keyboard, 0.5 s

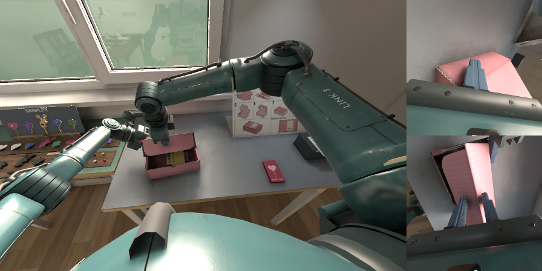R -143 383 367, -6 96 26, -22 -27 94, 30. L -214 509 453, 74 65 17, 63 -76 14, 0. Base. Head -15 45. Camera 557, 0 70 71, 100 0 0

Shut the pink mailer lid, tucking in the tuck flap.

R> d3 f30 s14 i8 j2 x2
